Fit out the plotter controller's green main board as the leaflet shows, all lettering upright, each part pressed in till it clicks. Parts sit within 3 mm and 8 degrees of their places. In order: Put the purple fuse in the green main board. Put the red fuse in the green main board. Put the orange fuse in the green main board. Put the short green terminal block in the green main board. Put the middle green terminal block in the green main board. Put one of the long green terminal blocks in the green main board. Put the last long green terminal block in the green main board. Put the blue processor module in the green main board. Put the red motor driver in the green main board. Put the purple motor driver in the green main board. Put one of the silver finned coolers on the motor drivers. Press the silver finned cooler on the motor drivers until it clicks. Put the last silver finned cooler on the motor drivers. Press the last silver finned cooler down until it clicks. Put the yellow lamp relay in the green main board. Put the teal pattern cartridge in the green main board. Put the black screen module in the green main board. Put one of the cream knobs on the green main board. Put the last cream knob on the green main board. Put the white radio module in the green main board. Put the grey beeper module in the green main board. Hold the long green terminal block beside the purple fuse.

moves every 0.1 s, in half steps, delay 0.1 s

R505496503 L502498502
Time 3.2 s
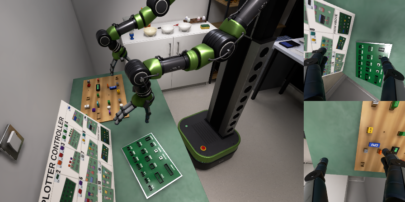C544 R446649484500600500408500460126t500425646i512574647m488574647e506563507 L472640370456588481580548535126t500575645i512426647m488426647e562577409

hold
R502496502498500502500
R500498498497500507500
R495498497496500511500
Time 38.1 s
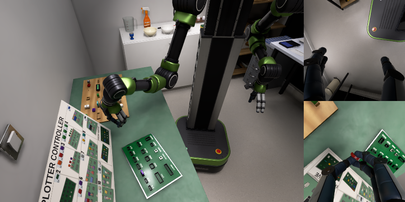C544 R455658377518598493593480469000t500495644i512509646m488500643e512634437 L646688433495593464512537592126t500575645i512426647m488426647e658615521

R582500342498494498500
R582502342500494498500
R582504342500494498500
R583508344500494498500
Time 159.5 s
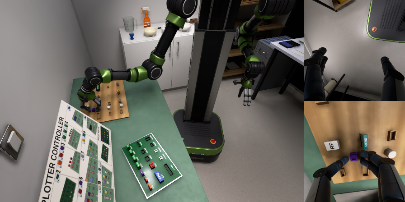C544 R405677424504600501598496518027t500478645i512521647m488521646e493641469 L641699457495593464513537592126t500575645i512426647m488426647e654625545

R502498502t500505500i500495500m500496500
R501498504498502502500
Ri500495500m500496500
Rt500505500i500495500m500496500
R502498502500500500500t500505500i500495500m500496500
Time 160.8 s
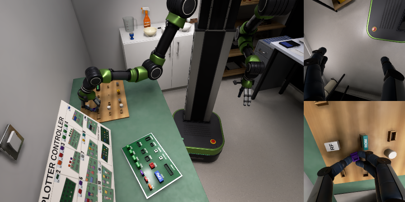C544 R405677424503600500598497517008t500488644i512515647m488509644e493641469 L641699457495593464513537592126t500575645i512426647m488426647e654625545

R502472500t500527485i500472486m500485494
R509450496t500527484i500471485m500485493
R524428487502500500500t500525485i500467482m500489495
R551418469t500524486i500466481m500492496
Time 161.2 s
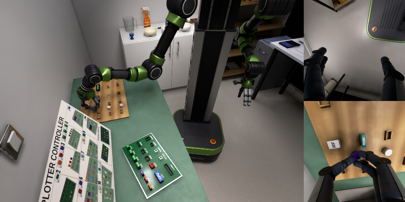C544 R406672424503600500598497517001t500492642i512517647m488503642e493641469 L641699457495593464513537592126t500575645i512426647m488426647e654625545

R585422446504498497500t500523487i500465481m500492497
R613438422
R630458404503498495500
R637474393
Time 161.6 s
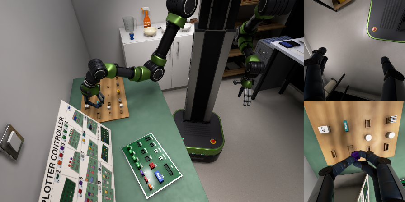C544 R419661415504600502598496518001t500492642i512516647m488503642e496641465 L641699457495593464513537592126t500575645i512426647m488426647e653625545

R638484386503500495500
R635490381503498495500t500520488i500464479m500495497
R632492377503498495500t500518490i500465480m500492495
R629496374
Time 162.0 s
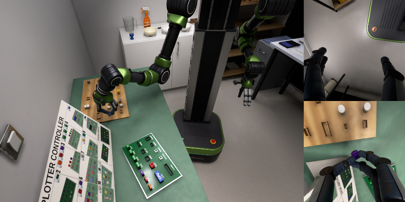C544 R441659397506600504598493518000t500494641i512517648m488498640e503641458 L641699457495593464513537592126t500575645i512426647m488426647e654625545

R627500372503498495500
R624502369
R620504368
R615508364502500498500
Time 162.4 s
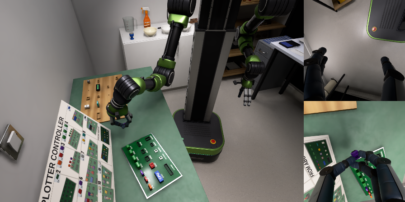C544 R461659376508600506598491519000t500494641i512517648m488496639e509638447 L641699457495593464513537592126t500575645i512426647m488426647e654625545

R611516363502500498500
R602526371503498495500
R587540386
R566552413t500518491i500464479m500495497
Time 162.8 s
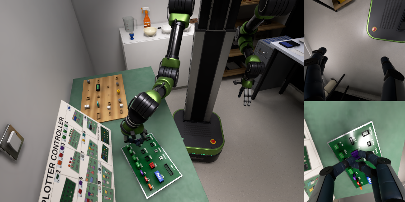C544 R478662354509599508598489519000t500494641i512517648m488496639e515630434 L641699457495593464513537592126t500575645i512426647m488426647e654625545

R542560445
R523554473
R510538490
R504522497
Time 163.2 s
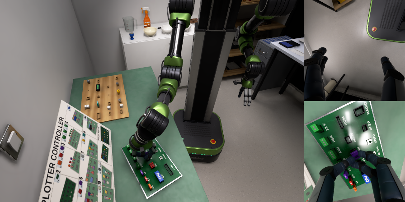C544 R485671345510599508597488520000t500493642i512516647m488496639e518624427 L641699457495593464513537592126t500575645i512426647m488426647e654625545

R500510500500500500500
R500504502
hold
hold
hold
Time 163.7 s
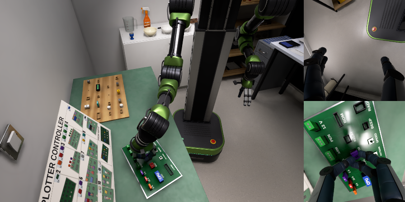C544 R485673344510599508597488520000t500493642i512516647m488496639e518624427 L641699457495593464513537592126t500575645i512426647m488426647e654625545

Rt500517491i500464478
hold
hold
R499498504
hold
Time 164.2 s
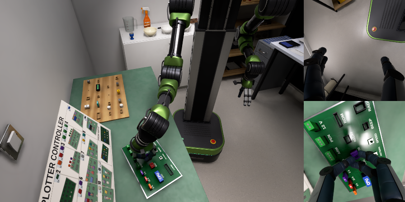C544 R485673344510599508597488520000t500493642i512516647m488496639e518624427 L641699457495593464513537592126t500575645i512426647m488426647e654625545

hold
hold
hold
R502498500505504505500t500517492i500463477
R502498500509508513500
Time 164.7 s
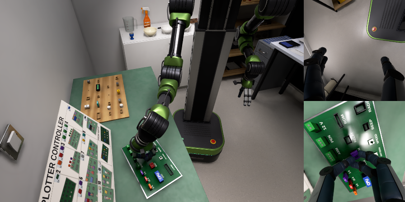C544 R485673345510599508597488520000t500493642i512516647m488496639e518625427 L641699457495593464513537592126t500575645i512426647m488426647e654625545

R502496498514512518500
R504496499514512520500
R504494497515512522500
R502496500515514522500
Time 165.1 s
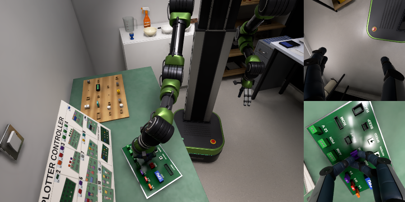C544 R485673344502599515599496513000t500492643i512515647m488496639e519621423 L641699457495593464513537592126t500575645i512426647m488426647e654625545

R502496498515514522500
R502498500514512520500
R502498500511508514500
hold
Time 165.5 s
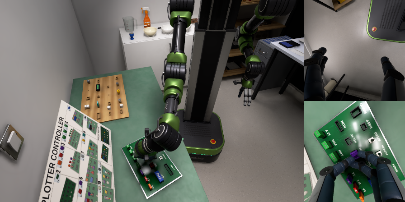C544 R485673344492597523600507506000t500492643i512515647m488496639e522615418 L641699457495593464513537592126t500575645i512426647m488426647e654625545

R500500502
hold
hold
hold
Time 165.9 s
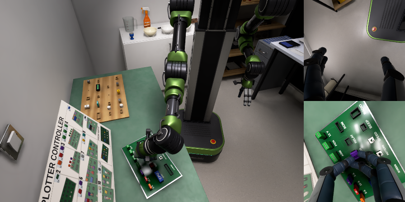C544 R485673344490596525600509505000t500492643i512515647m488496639e522612416 L641699457495593464513537592126t500575645i512426647m488426647e654625545

R498498502493500493500
R499496504485498487500
R499496506478496482500
R500494508476496480500
R497494507473496479500t500517492i500463476
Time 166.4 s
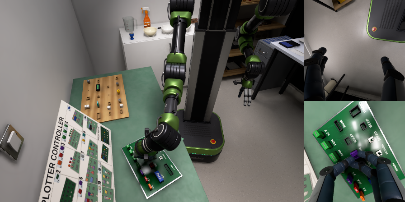C544 R485673344495598519600504505000t500492643i512515647m488496639e521617419 L641699457495593464513537592126t500575645i512426647m488426647e654625545

R497494507473496479500
R497496505473496479500
R497496505475496478500
R497496505475496478500
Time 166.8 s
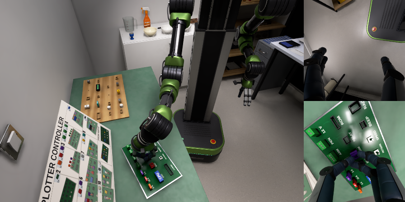C544 R485672344507600505599493508000t500492643i512515646m488496639e519625427 L641699457495593464513537592126t500575645i512426647m488426647e654625545

R497496505475496478500
R499496506473496479500
R499496506473496479500
R497496507473496479500
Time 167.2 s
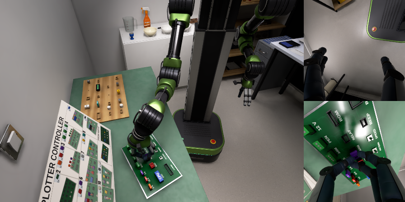C544 R485672344518598491598483512000t500492643i512515646m488496639e517630433 L641699457495593464513537592126t500575645i512426647m488426647e654625545

R497496505476496480500
R499498504483496485500
R500500502
hold
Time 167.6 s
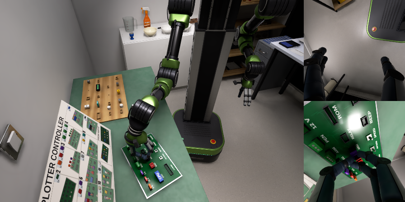C544 R484672345529593479595474517000t500492643i512515646m488496639e515634438 L641699457495593464513537592126t500575645i512426647m488426647e654625545

hold
hold
R500484502
R505466503
